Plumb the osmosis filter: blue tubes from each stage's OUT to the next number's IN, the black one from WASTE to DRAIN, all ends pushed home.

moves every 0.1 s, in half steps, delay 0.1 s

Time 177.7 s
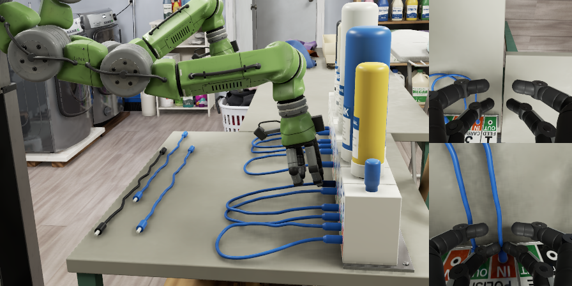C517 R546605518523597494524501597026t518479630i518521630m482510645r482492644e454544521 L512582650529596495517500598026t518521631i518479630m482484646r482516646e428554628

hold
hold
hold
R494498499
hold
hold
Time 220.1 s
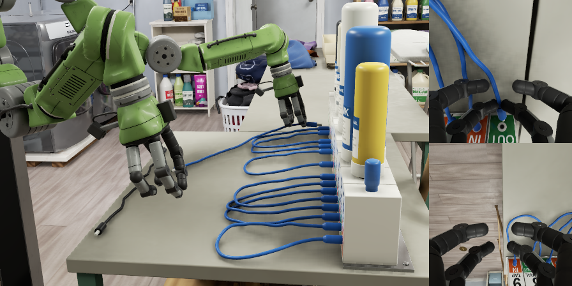C517 R478581453529596495517500599026t518479630i518521630m482516647r482483646e409557501 L557607634528596493526500597026t518521631i518479630m482491644r482508644e463551627

L510496501497510494500
L508496501497508494500
L506500501
L506502499
L508502497
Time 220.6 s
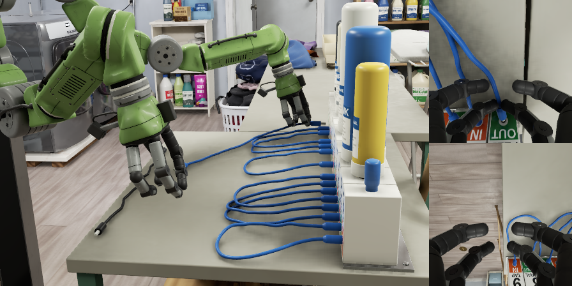C517 R478581453529596495517500599026t518479630i518521630m482516647r482483646e409557501 L559607634532594489532501595026t518521631i518479630m482491644r482508644e463551628

L508500497
L508500499
L510498499
hold
hold
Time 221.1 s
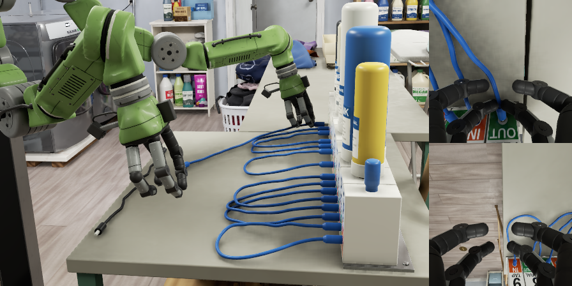C517 R478581453529596495517500599026t518479630i518521630m482516647r482483646e409557501 L562607634531594489532501595026t518521631i518479630m482491644r482508644e466549628

hold
L502496500
L508496497
L516494496
L524494496
L528496495
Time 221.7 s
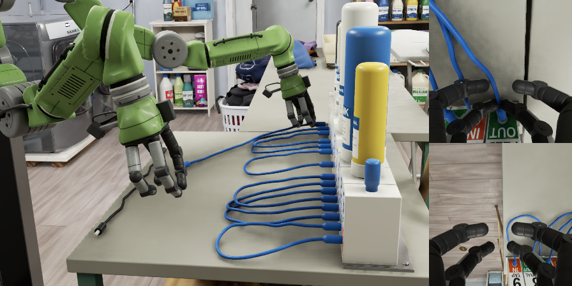C517 R478580453529596495517500599026t518479630i518521630m482516647r482483646e409557501 L563607634532594489532500595026t518521631i518479630m482491644r482508644e467548628

L531492493
L533490491
hold
Lr500478486
L518492494
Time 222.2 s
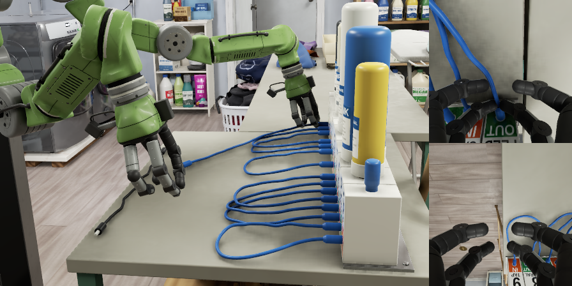C517 R477580454529595495517500599026t518479630i518521630m482516647r482483646e409557501 L566607634530595489532501595026t518521631i518479631m482489643r482507643e471544629

L510494495
L502494498500498498500
L498494498
L498494496
hold
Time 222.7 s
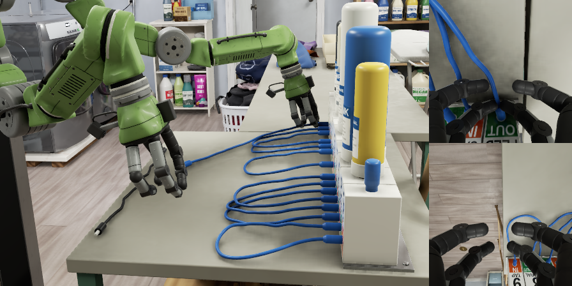C517 R478581453529596495517500599026t518479630i518521630m482516647r482483646e409557501 L565607633531594489532500595026t518521631i518479631m482489643r482507643e469546628

Lm500518491r500477485
hold
hold
Lm500492499r500506500
Lm500487498r500516501
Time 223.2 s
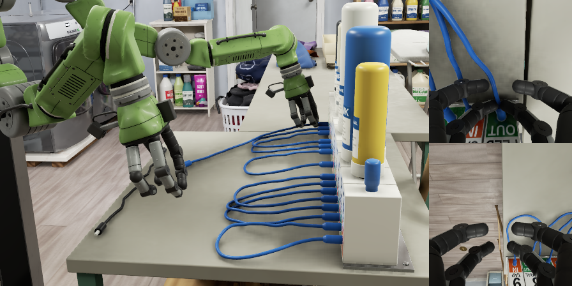C517 R478580453529596495517500599026t518479630i518521630m482516647r482483646e409557501 L565607633531594489531500595026t518521631i518479631m482490643r482507643e469546628

Lm500486499r500515500
Lm500495501r500516501
Lm500502504r500502502
Lm500505504r500496502
Lm500505503r500493502
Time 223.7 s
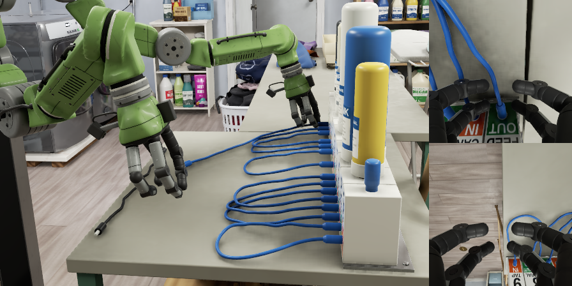C517 R478581453529596495517500599026t518479630i518521630m482516647r482483646e409557501 L565607633532594489532500595026t518521631i518479631m482479643r482524644e469546628

hold
Lm500502501r500497501
hold
hold
hold
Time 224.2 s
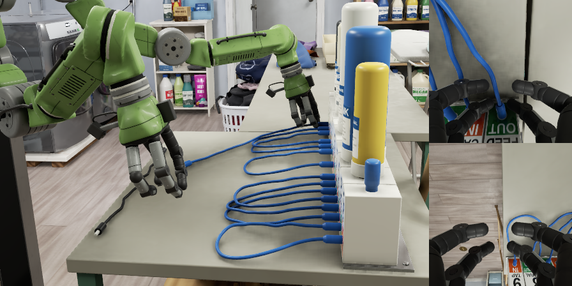C517 R478581453529596495517500599026t518479630i518521630m482516647r482483646e409557501 L565607633532594489532500595026t518521631i518479631m482483646r482517647e469546628

hold
hold
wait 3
L492486503500504500500
L484470506500512500500
L468450503500524500500
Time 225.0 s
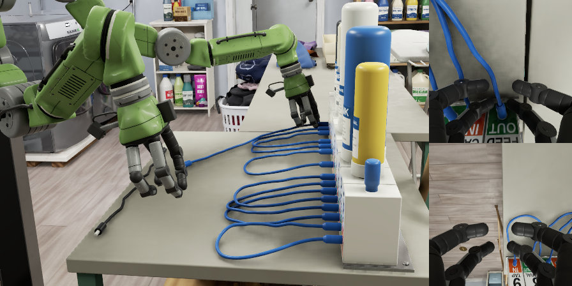C517 R478581453529596495517500599026t518479630i518521630m482516647r482483646e409557501 L565606633531594489533500595026t518521631i518479631m482484647r482517647e469546628

L452442499500536500500
L434456481500548500500e464520502
L420480460500554502500e459532492
L414496446500558504500
L414500442500558504500
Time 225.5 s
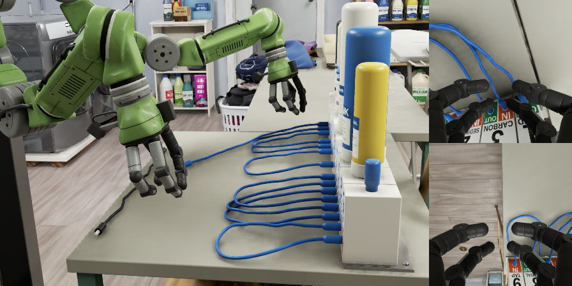C517 R478580453529596495517500599026t518479630i518521630m482516647r482483646e409557501 L551595629526594479563499577026t518521631i518479631m482484647r482517647e460551629

L414502440500558504500
L414504440502560502500
L416504440502560502500
L415504438500558504500
L415502438500558504500
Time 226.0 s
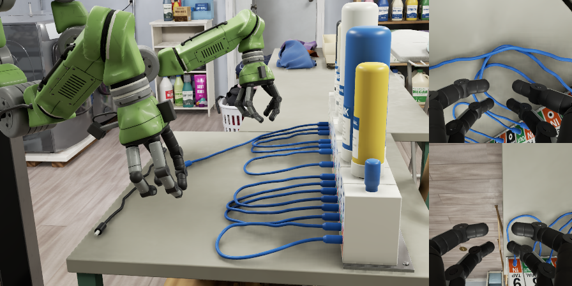C517 R478581453529596495517500599026t518479630i518521630m482516647r482483646e409557501 L528596613511595472594499534026t518521631i518479631m482484647r482517647e447557623

L417504436500560502500
L417504434500560502500
L415504434502558502500
L415502432502558502500
L417502432500558502500
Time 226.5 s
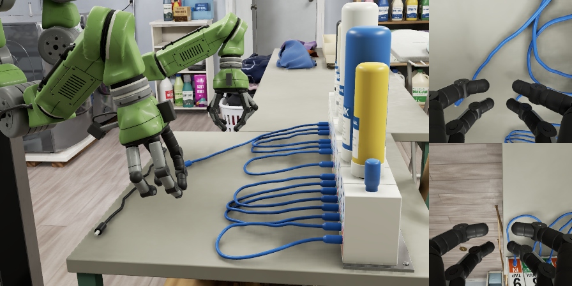C517 R478581453529596495517500599026t518479630i518521630m482516647r482483646e409557501 L505596596495596472598499481026t518521631i518479631m482484647r482517647e434559617

L421504438500554502500
L430504443500548502500
L449502457500534502500
L469500475500520500500
L485500489498510500500
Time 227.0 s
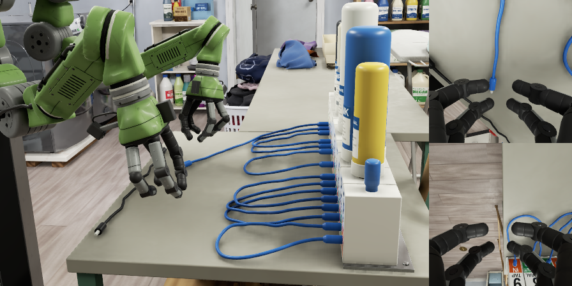C517 R478581453529596495517500599026t518479630i518521630m482516647r482483646e409557501 L486597581484596478580500440026t518521631i518479631m482484647r482517647e425558613

hold
hold
L498500502
hold
hold
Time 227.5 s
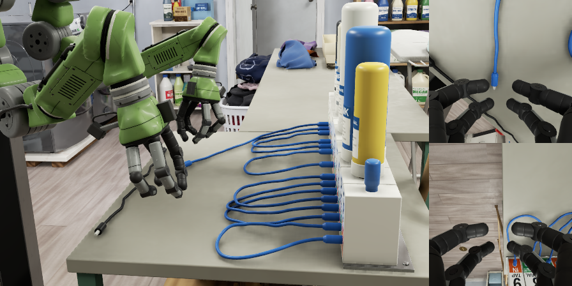C517 R478581453529596495517500599026t518479630i518521630m482516647r482483646e409557501 L484597579483596478577500437026t518521631i518479631m482484647r482517647e424558613

hold
L498500502
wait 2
L499508508500502500500
L499520514500504500500
L502540520500506500500e498516504
L504554524500508500500e498520504
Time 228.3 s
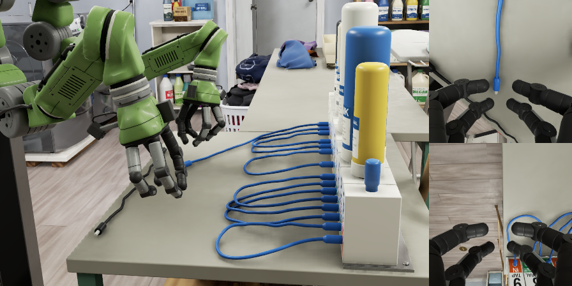C517 R478581453529596495517500599026t518479630i518521630m482516647r482483646e409557501 L485601581482596479576500435026t518521631i518479631m482484647r482517647e424559613

L502554518
L499544508
L498530502
L498520502
L498510500
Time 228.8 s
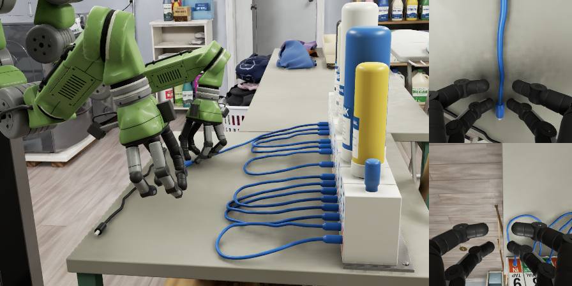C517 R478581453529596495517500599026t518479630i518521630m482516647r482483646e409557501 L485613584481596479574500433026t518521631i518479631m482484647r482517647e423565614

hold
hold
hold
Lm500519492r500480491
Lm500522490r500479490
Lr500482491
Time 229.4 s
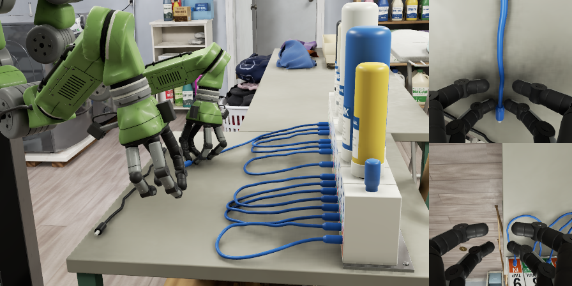C517 R478581453529596495517500599026t518479630i518521630m482516647r482483646e409557501 L485614584481596479574500433026t518521631i518479631m482490644r482509644e423566614

L498498502
hold
hold
hold
hold
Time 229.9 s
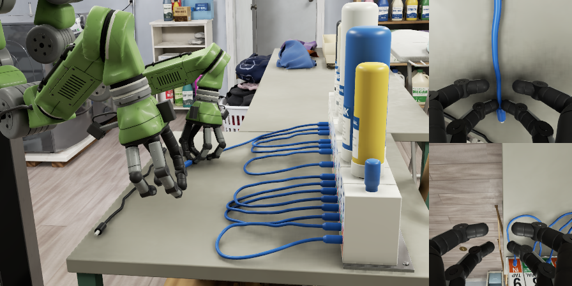C517 R478581453529596495517500599026t518479630i518521630m482516647r482483646e409557501 L485614584481596479574500433026t518521631i518479631m482491644r482509644e423566614

hold
hold
hold
L498484502500498500500
L498466502500494500500
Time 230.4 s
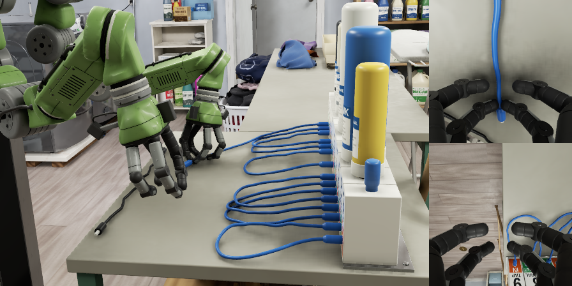C517 R478581453529596495517500599026t518479630i518521630m482516647r482483646e409557501 L485613584481596479574500433026t518521631i518479631m482491644r482509644e423566614

Re502502500 L503440506500484500500e500456502
L511422509500474500500
L528438517500460500500
L545468526500448500500
L557486530500442500500
